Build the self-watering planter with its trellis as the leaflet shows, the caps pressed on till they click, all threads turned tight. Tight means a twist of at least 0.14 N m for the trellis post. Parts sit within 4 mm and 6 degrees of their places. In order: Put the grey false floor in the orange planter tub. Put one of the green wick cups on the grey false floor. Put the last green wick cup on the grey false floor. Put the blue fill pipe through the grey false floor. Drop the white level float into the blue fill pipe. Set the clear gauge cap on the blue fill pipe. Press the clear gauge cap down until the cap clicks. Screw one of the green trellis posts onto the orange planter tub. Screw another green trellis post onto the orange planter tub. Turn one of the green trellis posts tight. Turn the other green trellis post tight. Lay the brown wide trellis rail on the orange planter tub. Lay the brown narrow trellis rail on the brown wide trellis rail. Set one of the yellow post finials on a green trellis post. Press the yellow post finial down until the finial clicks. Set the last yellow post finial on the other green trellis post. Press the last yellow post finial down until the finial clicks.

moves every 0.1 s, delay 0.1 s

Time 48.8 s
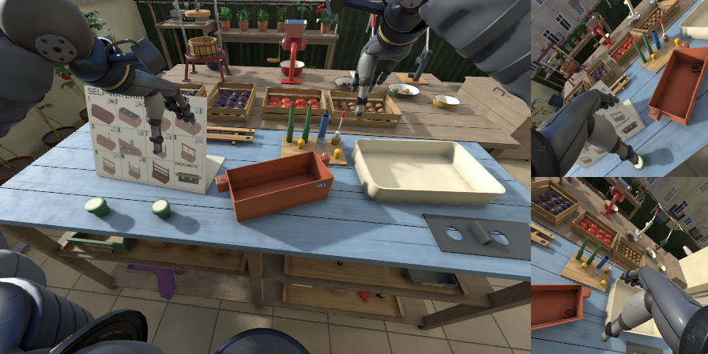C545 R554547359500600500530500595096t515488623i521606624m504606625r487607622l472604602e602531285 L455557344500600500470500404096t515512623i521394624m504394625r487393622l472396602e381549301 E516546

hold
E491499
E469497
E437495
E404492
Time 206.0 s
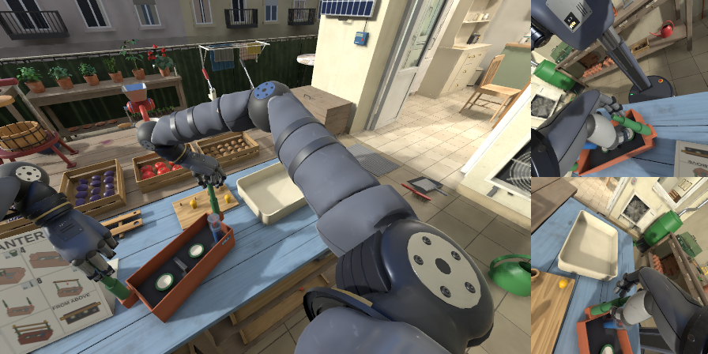C540 R459608373500600500596500527024t515528625i524567625m506566625r490541564l478540558e506536348 L410608306500600500413500549024t515473624i523434625m506433625r490459564l478461559e392554245 E454540

R501500499500477500500r500500501l500499501 L500499499500476500500r500501501
R501500500500487500500l500499501 L501499501500487500500r500501501
L501500501500496499500
hold
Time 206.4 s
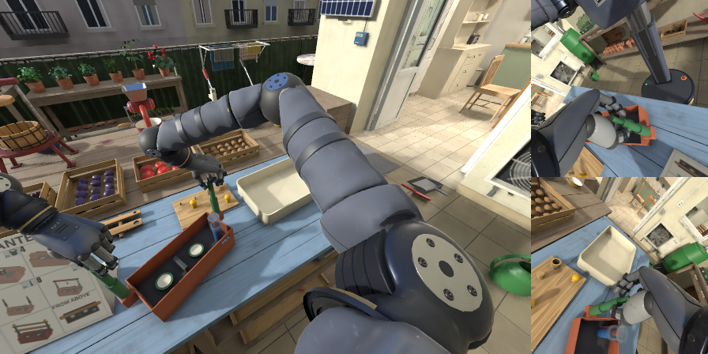C540 R459607373500600500584500554024t515527625i524567625m506566625r490541566l478539560e512532350 L410607306500600500402500521024t515473624i523434625m506433625r490460566l479461559e386553237 E454540

R500500500500500500500 L499500499
R500499499
R499499497t501500499 L498499499
R498498494t501505500i500498501m500496500e496495498 L495499498t500497500i500503500m500503500
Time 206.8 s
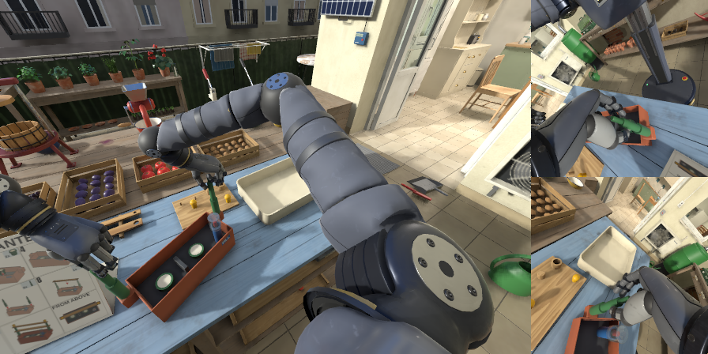C540 R459607373500600500584500554024t515527625i524567625m506566625r490541566l478539560e512532350 L410607305501600500402501521024t515473624i523434625m506433625r490460566l479461559e386553237 E454540

R498499495t500505500i500496500m500495500 Lt500495500i500505500m500504500
Ri500495500m500495500 L498500499t500495500i500505500m500504500
Rt500505500i500494500m500495500 Lt500495500i500500499m500504500
Rt500505500i500499500m500495500 Lt500496500i500499499m500499500
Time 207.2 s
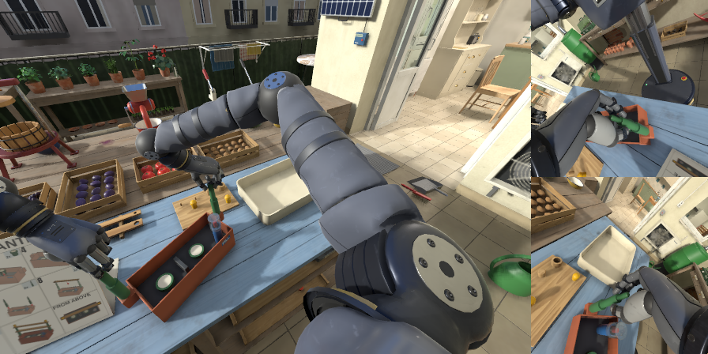C540 R458607372500600500584500554015t515532624i524563626m506561626r490541566l478539560e511532349 L408607305501600500402501521016t515468624i524437626m506437625r490460566l479461559e386554237 E454540

Rt500505500i500501500m500494500 Lt500496500i500499500m500499500
Rt500506498i499496499m500498499 Lt500495500i500499500
Rt502515494i499490497m500494496r500500498l501501498 Lt500499500
Rt502518493i499489497m500491495r500500497 Lt501490496i499505498m500505498r500500499l500500499
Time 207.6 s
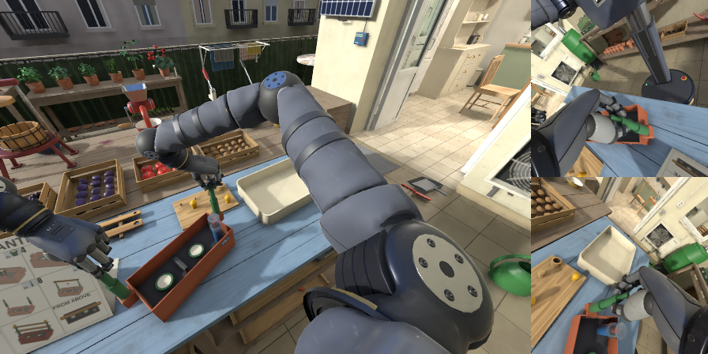C540 R458607372500600500584500554011t515534625i524562626m506559626r490541566l478539560e511531349 L408607305501600500402501521013t515464625i524435625m506436625r490460566l479461559e386554237 E454540

Rt502520492i498488496m499490495l501500497 Lt502480491i499510497m500511495r500500497l500500497
Rr500500497l500500498 Lt503473487i498514496m500514494
Rr500500497l500500498 Lr500500497l501500497
Rt503520492l500500498 Lr500500497
Rt503521492r500501497l501501498 Ll501499498
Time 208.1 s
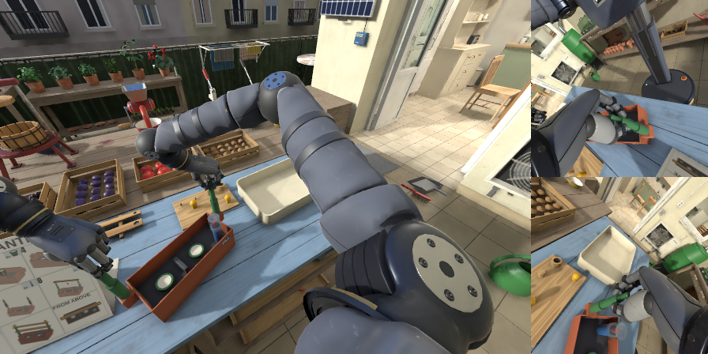C540 R458607372500600500584500554009t515535624i524561625m505558625r490540561l479540556e511532349 L408607305501600500402501521009t516462623i524437625m507438625r490460562l479461556e386554237 E454540

R500499500500502500500i498488496m500490495l501501498 L501499499500502501500r500500497l500499498
R500499500500515500500t503522491r500501497l500501498 L501499500500515501500
R500500500500531500500l500500498 L500499500500531500500r500499497l500500498
R500500501500538500500t504523491i498488496r500501498l500500498 L500500500500539500500e520496530
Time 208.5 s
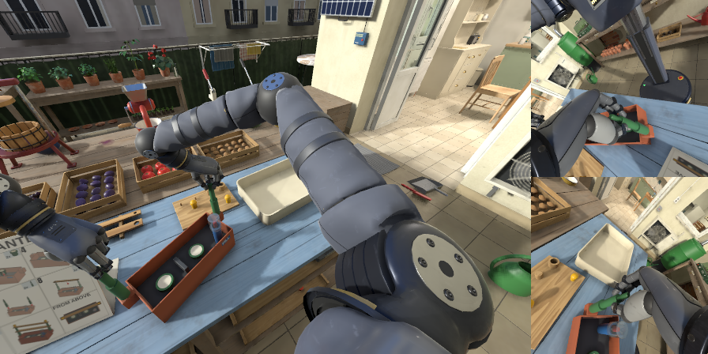C540 R458607372500600500589500546008t514535624i524560625m505557625r490541558l479541553e509533349 L408607305500600500405500531009t517462624i524437625m507439625r490460559l479460554e387554239 E454540

R500499501500538500500t505526489i497487495m500488494l500501498 L500499500500538501500t499475489i498514495m499511495l500499498
R500499500500525500500t507528488i497486495r500501499 L500499499500524501500
Rt507523491i498490496m500489495 L500499499500509500500t496480491i498512496m500507496r500499499
Rt504509497i500496499m500496498 Lt498492497i499505499m500502499
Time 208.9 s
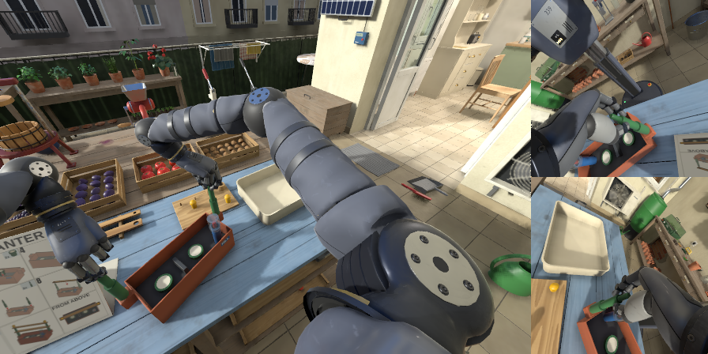C540 R458607371500600500600500497008t511536624i524559625m505558625r490542556l478542551e503538347 L408607305500600500431500572007t521461624i524436625m505441624r490459557l478459552e395552248 E454540

Rt501499500i500501500m500501500r500499501l500499501 Lt499501500i500499500m501499500r500500501l500501501
Rt501498500i500503500m500502500 L500499499t499502500i500498500m501497500r500501501
Rt501497500i500504500m500503500 Lt499503500i500497500m501496500
Rt501497500i500504500m500504500 Lt499504500i500496500m500495500
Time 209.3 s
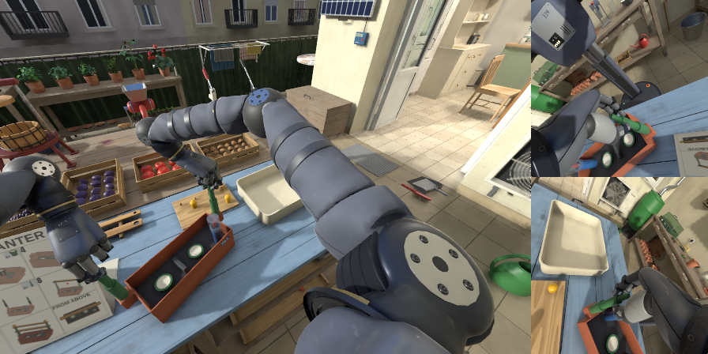C540 R458607372500600500600500496012t510533624i524560625m505559625r490542557l478541552e503538348 L408607305501600500432500574011t522463624i523434625m506440624r490459557l478460552e395552249 E454540

R500500500t503494500i500504500m500506500r500500503l501499502 Li500498500
Rt503496500i499503500m501505500r500499504l501498503 Li500501500
Rl501499505 Lt498504500i500503500r500500502l500500502
Rt502499500r500498503 Lt496505500m500499501r500500504l500500503
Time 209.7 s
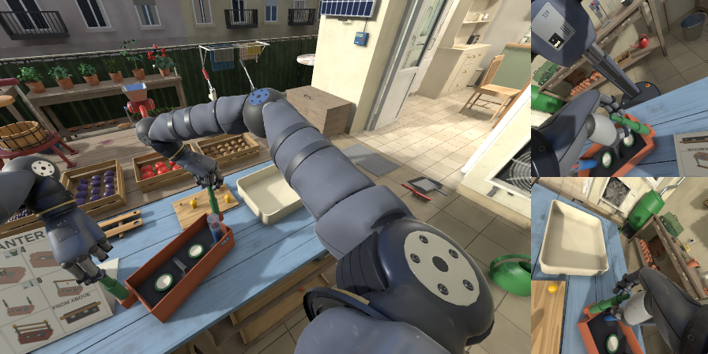C540 R458607372500600500600500496022t513528624i524565625m505565625r490541560l479540554e504538348 L408607305500600500432500574018t521467624i523431625m506435624r490459558l478460552e395552249 E454540

R500500500500499500500r500499503l500499503 L500500500500499500500
R500500500500488500500l500500502e503491499 L500500500500487500500t497503501
R501500499500474500500r500500502l500500502 L500500499500474500500r500500502l500500502
R500499498500468500500r500500502 L500500498500468500500e483502478
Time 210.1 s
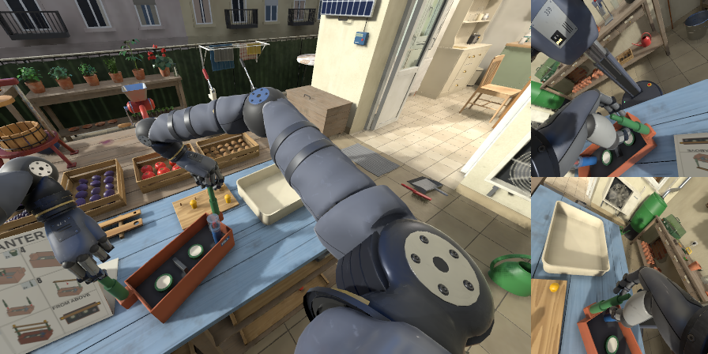C540 R458607372500600500600500504024t515527624i523566625m506566625r490539563l479539558e504537347 L408607305500600500426500568023t517472624i523434625m506434625r490459561l478460555e394553248 E454540

R500499498500469500500 L500499498500469500500t499500500r500500502
R500499499500480500500r500501501 L500499499500480500500r500500503l501501503
R501500500500493500500
hold
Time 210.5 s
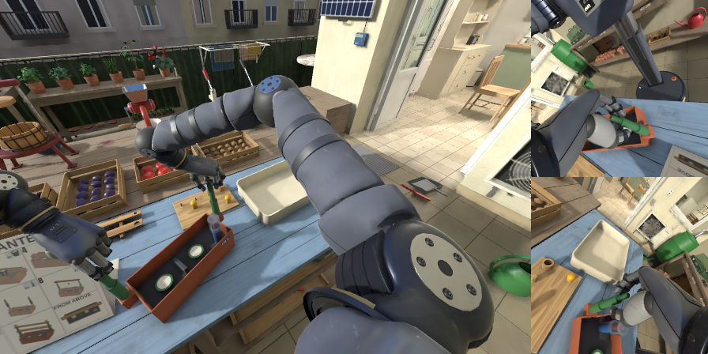C540 R458608372500600500590500544024t515527624i523566625m506566625r490540565l479539559e509533349 L408608305500600500405500532024t515473625i523434625m506434625r490460564l478460558e388554240 E454540

hold
R499500500 L499501500
Rt500503500i500496500m500496500 Lt500495500i500504500m500504500
R499500499m500495500 L499500499t500494500i500505500m500505500
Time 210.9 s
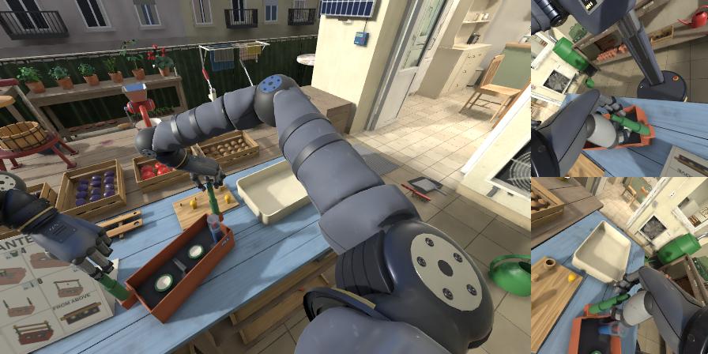C540 R458608372500600500589500545024t515527624i523566625m506566625r490540566l479539559e509533349 L408608305500600500405500532024t515473625i523434625m506434625r490460566l479461560e387554239 E454540

Rt500503500i500495500m500495500 Lt500494500i500505500m500505500
R500500500t500503500i500495500m500495500 Lt500495500i500500499m500505500
Ri500495500m500495500 Lt500495500m500505500
Rt500503501i500499500m500495500 Lt500498500i500502500m500501500
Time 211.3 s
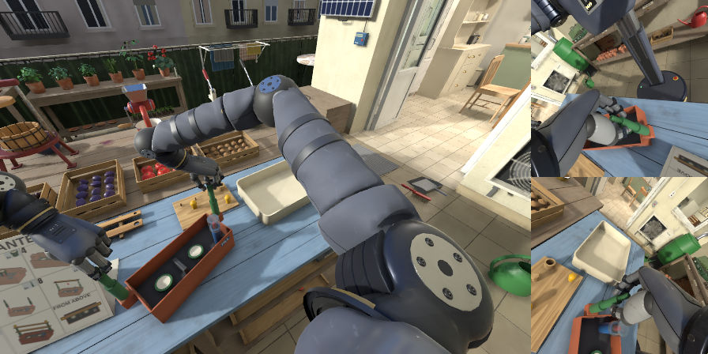C540 R458608372500600500589500545015t515531624i524561626m506561625r490540566l479539559e508533349 L408608305500600500405500532013t515466625i524437626m506439626r490460566l479461560e387554239 E454540

Rt500501501i500501500m500500499 Lt501489496i499507499m500505497r500500499l500500499
Rt501509497i499494498m500495497r500500499l500500499 Lt502481492i499512497m500509495r500500497l500500497
Rt502519493i498488496m499490495r500500497l501500497 Lt502480492m499510495l501500497
Rt502519493i498488496m499489495 Lt502480492i498512496m499511495r500500497
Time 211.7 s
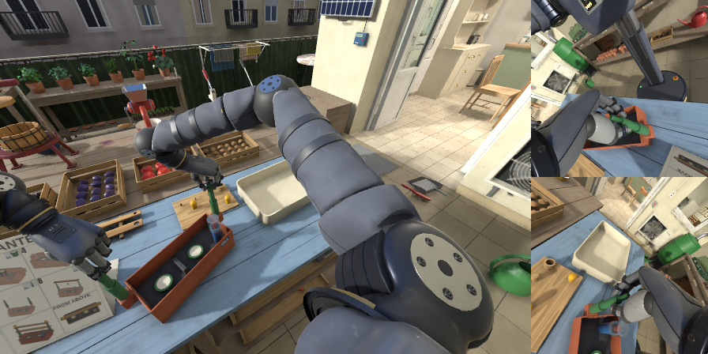C540 R458608372500600500589500545012t515533625i524560626m506559625r490540565l479539559e509533349 L408608305500600500405500532009t515464624i524438626m506440625r490460564l479461558e387554239 E454540

Ri498488496m499489495r500500497l501501497 Lt502480492r500500497l501499498
Rt502519493r500500497 Lt502479492i497513496m500509496l500500498
Rm500490496l500500498 Lt502479491r499500497l500500498
Rr499500497l500500498 Lt502478491l500500498
